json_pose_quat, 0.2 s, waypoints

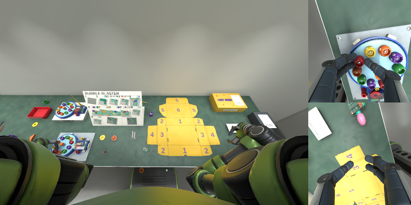R 301 -480 913, 0 0 -100, -94 34 0, 26, tips 0 -23 146, 12 21 147, -12 21 147. L 245 682 802, -3 1 -100, 97 -23 -3, 18, tips 0 19 145, 12 -15 146, -12 -17 147. Base. Head 0 54. Camera 104 1 1565, 58 0 -81, 0 -100 0
{"right": {"position": [0.301, -0.480, 0.913], "rotation": [0.002, 0.575, -0.818, 0.000], "gripper": 0.026, "thumb": [0.000, -0.023, 0.146], "index": [0.012, 0.021, 0.147], "middle": [-0.012, 0.021, 0.147]}, "left": {"position": [0.245, 0.682, 0.802], "rotation": [0.012, -0.784, -0.621, 0.009], "gripper": 0.018, "thumb": [0.000, 0.019, 0.145], "index": [0.012, -0.015, 0.146], "middle": [-0.012, -0.017, 0.147]}, "base": [0.000, 0.000, 0.000], "head": [0.000, 0.950]}

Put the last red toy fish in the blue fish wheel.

{"right": {"rotation": [0.001, 0.575, -0.818, 0.000], "gripper": 0.024, "thumb": [0.000, -0.021, 0.146], "index": [0.012, 0.020, 0.147]}, "left": {"position": [0.244, 0.682, 0.802], "gripper": 0.003, "thumb": [0.000, 0.015, 0.144], "index": [0.012, -0.012, 0.145], "middle": [-0.012, -0.012, 0.145]}}
